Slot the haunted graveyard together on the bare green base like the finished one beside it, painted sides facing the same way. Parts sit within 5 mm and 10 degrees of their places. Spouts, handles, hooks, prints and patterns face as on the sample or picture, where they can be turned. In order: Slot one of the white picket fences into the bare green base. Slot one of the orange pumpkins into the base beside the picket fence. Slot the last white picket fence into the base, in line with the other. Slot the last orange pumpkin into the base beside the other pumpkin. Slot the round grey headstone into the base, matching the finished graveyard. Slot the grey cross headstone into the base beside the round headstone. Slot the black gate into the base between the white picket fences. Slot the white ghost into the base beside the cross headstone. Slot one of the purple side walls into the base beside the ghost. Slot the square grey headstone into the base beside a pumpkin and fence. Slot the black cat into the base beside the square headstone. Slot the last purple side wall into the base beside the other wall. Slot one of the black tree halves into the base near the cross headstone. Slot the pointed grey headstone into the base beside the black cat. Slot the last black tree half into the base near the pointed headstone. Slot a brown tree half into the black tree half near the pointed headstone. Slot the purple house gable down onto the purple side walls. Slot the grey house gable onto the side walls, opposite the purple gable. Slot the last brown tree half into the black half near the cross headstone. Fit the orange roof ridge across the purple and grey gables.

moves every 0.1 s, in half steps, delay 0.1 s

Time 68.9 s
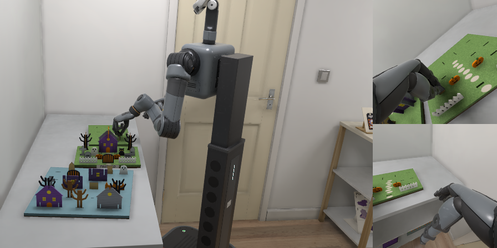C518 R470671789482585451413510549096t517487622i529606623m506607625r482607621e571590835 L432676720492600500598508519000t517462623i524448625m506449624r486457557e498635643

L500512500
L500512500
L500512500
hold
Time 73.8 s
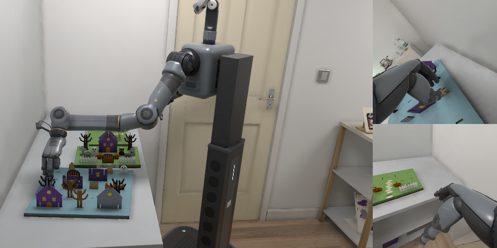C518 R470671789482585451413510549096t517487622i529606623m506607625r482607621e571590835 L389670581501600497493503600021t517472623i525434625m506434625r487460567e474621631

L501512501t500498501i500504500m500503500
L500522503500498500500t500496501i499506500m500505500
L500528503t500496500i499506500m500505500
L499528501t500494500i499506500m500506500
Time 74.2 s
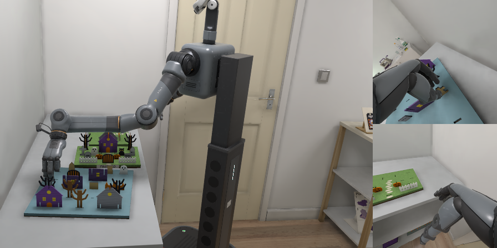C518 R470671789482585451413510549096t517487622i529606623m506607625r482607621e571590835 L389673581501600497492503600015t517470624i525439625m506438625r487460567e474621631

L500522500t500494500i499506500m500505500
L500512500t500495500i499507500m500506500
L500506500t500494500m500506500
Lt500494499i500504499m500505499
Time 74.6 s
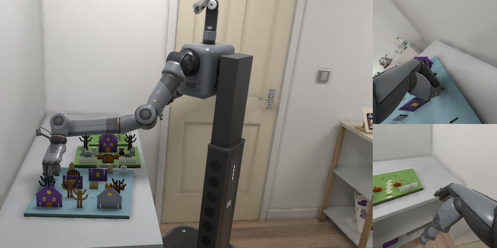C518 R470671789482585451413510549096t517487622i529606623m506607625r482607621e571590835 L389677581501600497492503600003t517464624i524445625m506444625r487460567e473622633

Lt501494498i500505498m500502498
Lt502483493i499510496m500506496r500500498
L500500500t504473487i499516493m500511493r500500497
Lt504472486i499517492m500512493
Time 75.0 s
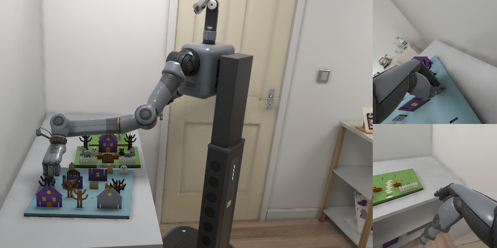C518 R470671789482585451413510549096t517487622i529606623m506607625r482607621e571590835 L389678581501600497492503600000t517461623i524447625m506446624r487460566e473622633

Li499518492m500513493r500500497
Lt504473487r500500497
Lr500500497
Lr500500497
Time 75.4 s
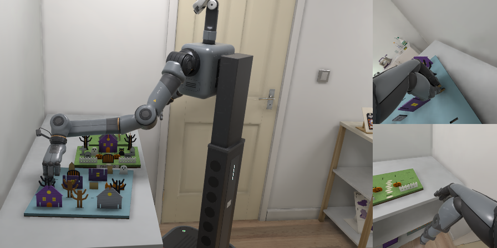C518 R470671789482585451413510549096t517487622i529606623m506607625r482607621e571590835 L389678581501600497492503600000t517460623i524447625m506447624r487460562e473622633

hold
Lr500499497
hold
L500498503
Lr500499499
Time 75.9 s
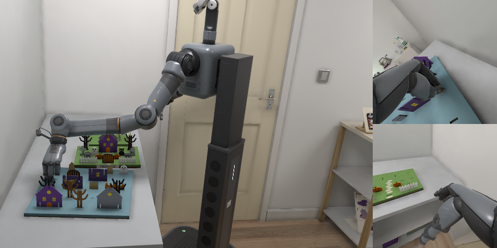C518 R470671789482585451413510549096t517487622i529606623m506607625r482607621e571590835 L389678581501600497492503600000t517460623i524447625m506447624r487459558e473622633

hold
L500492500
L500480500
L500462508
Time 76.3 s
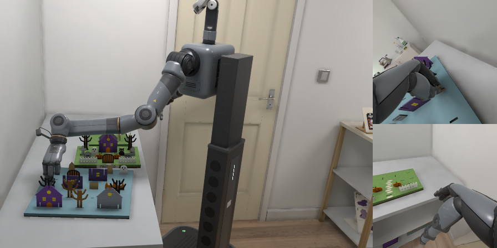C518 R470671788482585451413510549096t517487622i529606623m506607625r482607621e571590835 L389677581501600497492503600000t517460623i524447625m506447624r487458557e474622633

L503444523500504500500
L503440534500514500500
L503452542499526499500e534506483
L501464544499534499500e540504480
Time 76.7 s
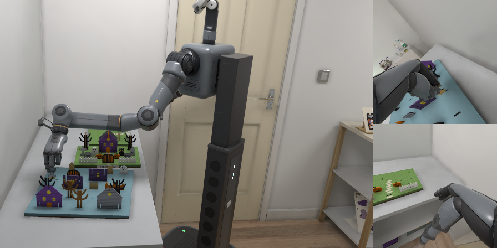C518 R470671789482585451413511549096t517487622i529606623m506607625r482607621e571590835 L389666586500600497497503600000t516460623i524447625m506447624r487458557e477623631

L501474541500538500500
L500480537500538500500
L501482535500538500500
L500482537500538500500
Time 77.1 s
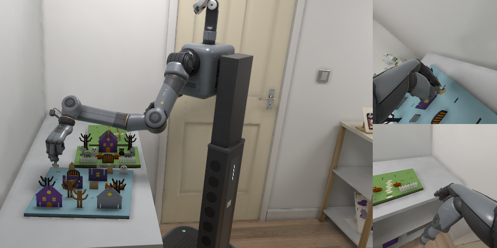C518 R470671789482585451413510549096t517487622i529606623m506607625r482607621e571590835 L389660594500600496524504597000t516460623i524447625m506447624r487458557e485624628

L500482537500536500500
L500484537500536500500
L501486535500538500500m500511494r500499499
L501488535500538500500e528490480
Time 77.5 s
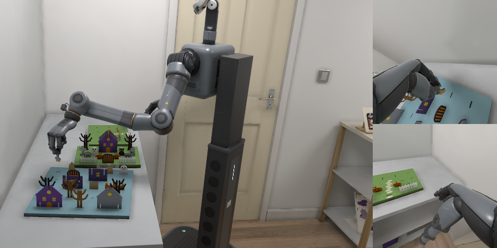C518 R470671789482585451413510549096t517487622i529606623m506607625r482607621e571590835 L389656603498600495550505587000t516460623i524447625m506447624r487458557e492623625

L501488535500538500500e525488480
L501486538501538501500e523488483
L501486538501538501500
L501488535500536500500
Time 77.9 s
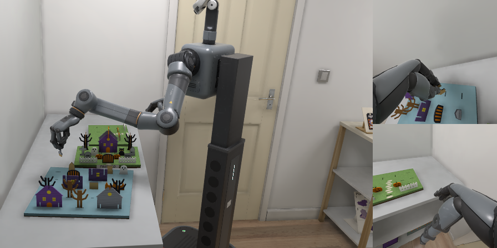C518 R470671789482585451413510549096t517487622i529606623m506607625r482607621e571590835 L389653611497600496573505569000t516460623i524447625m506447624r486457556e498621621

L501488535500536500500
L500488537501538499500
L500488537501538499500
L501488535500538500500
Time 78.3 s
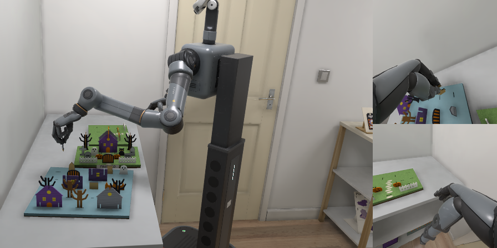C518 R470671789482585451413510549096t517487622i529606623m506607625r482607621e571590835 L389651619496600497589505546000t516460623i524447625m506447624r486457556e501618618

L501490535500538500500
L503490537501536501500
L504490535501536501500e507476479
L504490535500538500500
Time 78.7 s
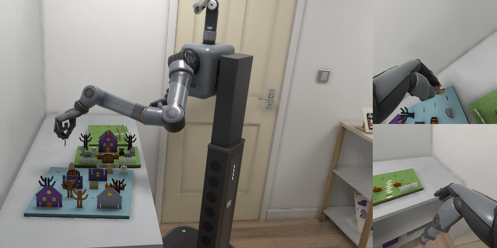C518 R470671789482585451413510549096t517487622i529606623m506607625r482607621e571590835 L390649627495600498598505519000t516460623i524447625m506447624r486457556e503615615

L504490535500538500500
L504490535500538500500
L506492537500538500500
L506494537500538500500
